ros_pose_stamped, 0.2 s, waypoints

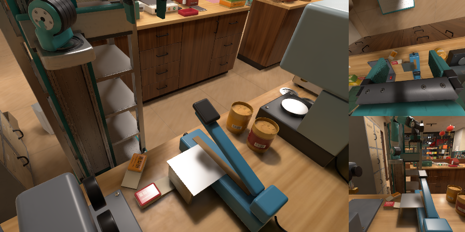R 430 128 394, 0 0 -100, 0 100 0, 94. Camera 1020 -190 588, -59 45 -67, 57 82 5
pose: {position: {x: 0.4298, y: 0.1279, z: 0.3945}, orientation: {x: 0.000, y: -1.000, z: 0.000, w: 0.000}}
gripper: {position: 0.0940}

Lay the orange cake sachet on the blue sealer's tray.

gripper: {position: 0.0810}
